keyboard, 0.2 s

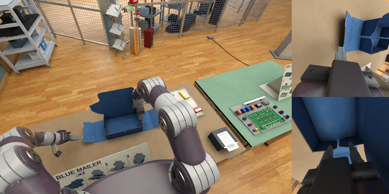R -42 820 519, 0 100 2, -26 -2 97, 52. L -443 836 354, 42 82 38, 86 -49 11, 0. Base. Camera 905, 0 77 64, 100 0 0

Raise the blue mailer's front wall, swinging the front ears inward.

L> d7 f26 q5 l3
